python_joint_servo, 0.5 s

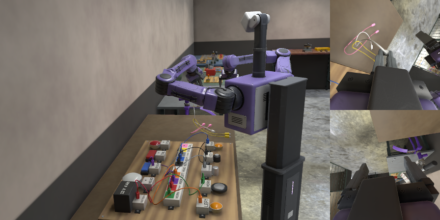R joints 131 58 66 127 -57 -123 -28, 466 -276 288, 39 -42 -82, 73 68 0, 94. L joints 105 34 93 102 -52 -73 70, 495 -38 317, 16 -58 -80, -37 -78 50, 12. Torso joints 743. Base. Camera -845 1318 749, 75 -60 -29, -63 -77 -4
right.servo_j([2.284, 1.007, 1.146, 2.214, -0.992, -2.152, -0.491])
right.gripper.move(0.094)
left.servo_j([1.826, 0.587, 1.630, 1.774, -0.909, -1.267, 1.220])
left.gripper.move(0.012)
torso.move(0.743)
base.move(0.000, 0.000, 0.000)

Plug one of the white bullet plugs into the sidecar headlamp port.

right.servo_j([2.283, 1.008, 1.146, 2.215, -0.994, -2.151, -0.490])
left.servo_j([1.976, 0.646, 1.743, 1.825, -1.125, -1.364, 0.973])
left.gripper.move(0.000)
